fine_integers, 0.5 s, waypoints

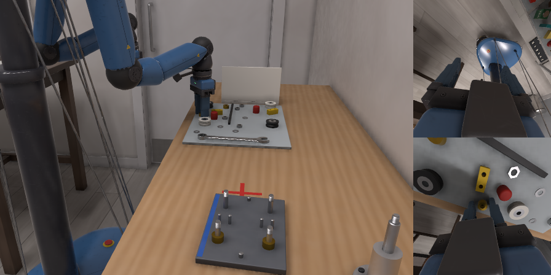R 427 -80 24, 0 0 -100, 0 -100 0, 33. L 276 250 87, 0 0 -100, 0 -100 0, 94. Base. Camera -118 -1153 427, 43 82 -38, 89 -47 0
42672,-8042,2431,31399,0,-67,3276,27649,24999,8700,-31415,-1,5,9400,0,0,0

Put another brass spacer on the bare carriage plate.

42672,-8042,2231,31412,1,3,0,27655,25018,8716,-31414,-5,10,9400,-5,4,6
